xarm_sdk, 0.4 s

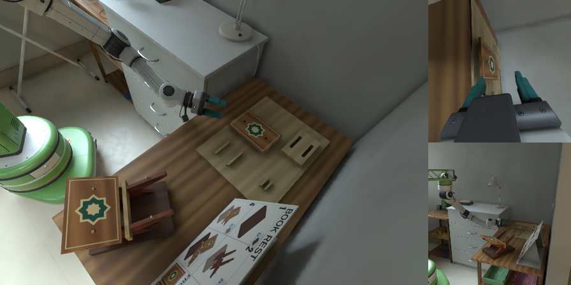R 941 -305 90, 88 -45 -13, 12 -6 99, 66. Base. Camera 683 -876 776, 22 51 -83, 96 -28 9
arm.set_servo_cartesian([941.5, -305.2, 90.0, 97.7, 0.1, 63.1])
arm.set_gripper_position(594)
base.move(0.0, 0.0, 0.0)

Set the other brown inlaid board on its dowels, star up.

arm.set_servo_cartesian([945.4, -307.4, 78.5, 97.7, 0.2, 63.1])
base.move(-0.1, 0.0, 0.0)
